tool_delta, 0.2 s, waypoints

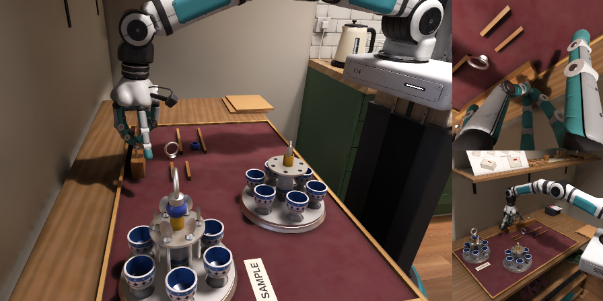R -210 321 692, -10 100 -2, -97 -10 -20, 4, tips 0 -9 146, 102 -33 138, 7 8 147, -7 8 147, -102 -33 138. Base. Camera 431, 2 45 89, 100 -4 0

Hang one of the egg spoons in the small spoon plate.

R500501494500500500496t500503498i502499498m497497498r504496497l502500501 B500500500
